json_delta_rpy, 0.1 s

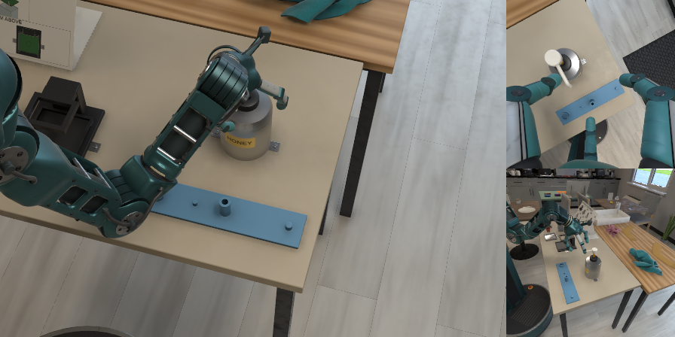R 540 112 1047, 37 6 -93, -23 -96 -16, 100, tips 0 -58 152, 50 29 153, -50 29 152. Base. Camera 39 -687 2275, 29 46 -84, 85 -52 1

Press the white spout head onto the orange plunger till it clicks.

{"arm": {"position": {"x": -3.0, "y": -1.2, "z": 2.2}, "rotation": {"roll": 0.3, "pitch": -3.8, "yaw": 1.0}, "grip": 0.68}}
